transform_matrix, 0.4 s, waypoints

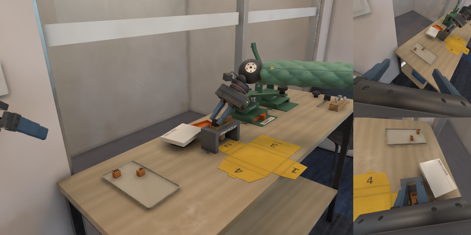R 798 -225 116, 5 68 -73, 93 25 29, 21. L 615 364 300, 59 -50 -63, -67 -74 -4, 110. Camera 99 313 478, 82 -44 -37, -49 -87 -4
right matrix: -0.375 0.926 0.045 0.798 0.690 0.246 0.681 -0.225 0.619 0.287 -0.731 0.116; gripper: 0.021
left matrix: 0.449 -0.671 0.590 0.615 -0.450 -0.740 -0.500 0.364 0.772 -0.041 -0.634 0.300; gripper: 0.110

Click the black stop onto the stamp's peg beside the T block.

right matrix: -0.331 0.944 -0.017 0.798 0.699 0.257 0.667 -0.221 0.634 0.209 -0.745 0.113; gripper: 0.000
left matrix: 0.449 -0.672 0.589 0.614 -0.450 -0.740 -0.501 0.364 0.772 -0.041 -0.634 0.300
